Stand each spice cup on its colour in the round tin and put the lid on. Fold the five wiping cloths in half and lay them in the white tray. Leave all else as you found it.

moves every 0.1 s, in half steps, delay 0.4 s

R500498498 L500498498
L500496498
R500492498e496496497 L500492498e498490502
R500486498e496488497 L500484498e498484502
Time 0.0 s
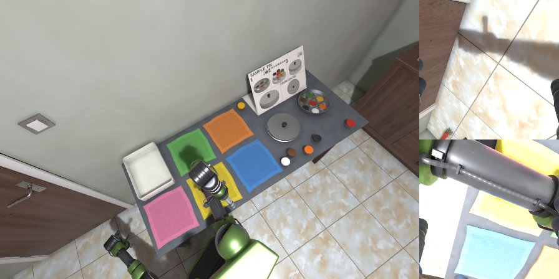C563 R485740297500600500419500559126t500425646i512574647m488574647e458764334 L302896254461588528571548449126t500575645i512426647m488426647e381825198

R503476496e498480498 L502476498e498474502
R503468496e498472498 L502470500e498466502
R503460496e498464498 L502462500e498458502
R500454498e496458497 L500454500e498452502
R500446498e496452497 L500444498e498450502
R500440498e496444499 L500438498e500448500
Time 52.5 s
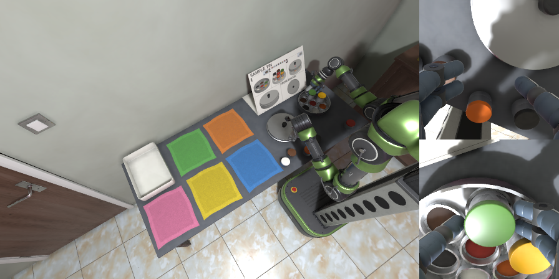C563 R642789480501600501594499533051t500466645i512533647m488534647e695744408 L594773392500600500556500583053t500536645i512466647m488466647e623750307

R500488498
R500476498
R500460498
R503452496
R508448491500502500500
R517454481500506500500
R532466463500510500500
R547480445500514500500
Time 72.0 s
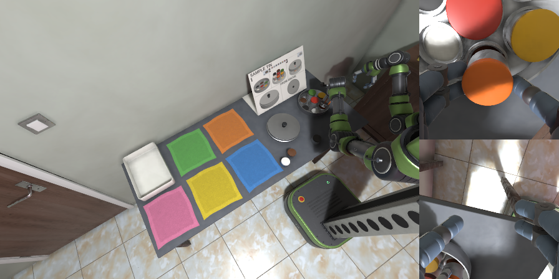C563 R707768476500600500577500437053t500464645i512535647m488534647e722747385 L657785456499600500566500575043t500530645i512470646m488470647e634733357

L496508497
L496510497
L498512498
L498510498
L500510498
L500510498
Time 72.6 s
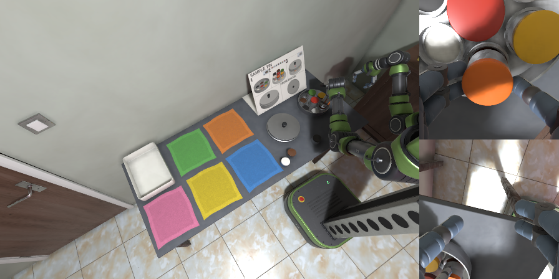C563 R707768476500600500577500437053t500464645i512535647m488534647e721747385 L657786456499600500566500575043t500530645i512470646m488470647e633733357

L500508498
L498506498
hold
hold
hold
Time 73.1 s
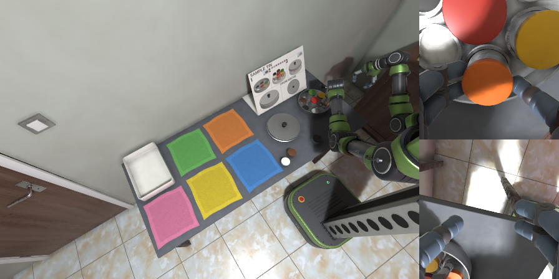C563 R707768476500600500577500437053t500464645i512535647m488534647e721747385 L657789456499600500566500575043t500530645i512470646m488470647e633733357

Lt500493499i500507499m500507499
Lt500498500i500502500m500502500
Lt500501500i500499500m500499500
Lt500502500i500498500m500498500
Lt500503500i500497500m500497500
hold
Lm500498500
Lt500501500
Lt500501500
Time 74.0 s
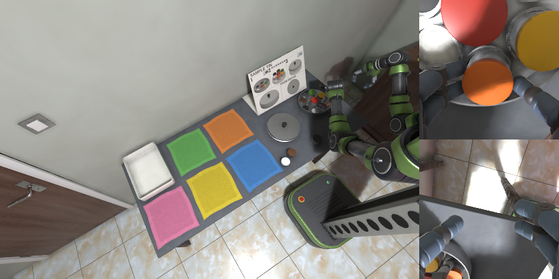C563 R707768476500600500577500437053t500464645i512535647m488534647e721747385 L657790456499600500566500575048t500533645i512468647m488468647e633733357

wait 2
L500486498t500508500i500492500m500492500
L500474498
L500458498
L499448494
L491448482500498500500
L479456468500494500500
L464470446500490500500
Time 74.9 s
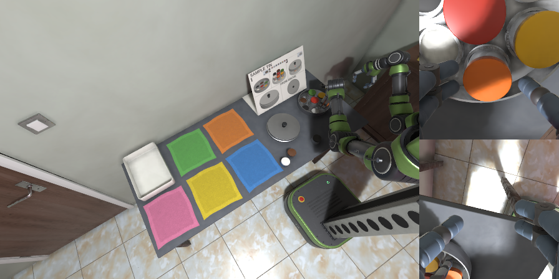C563 R707768476500600500577500437053t500464645i512535647m488534647e721747385 L657786456499600500566500575064t500541645i512460647m488460647e633733357

L451484427498486500500
L441490413498484500500
L436494407500482500500
L437494403500480500500
L435494400500480500500
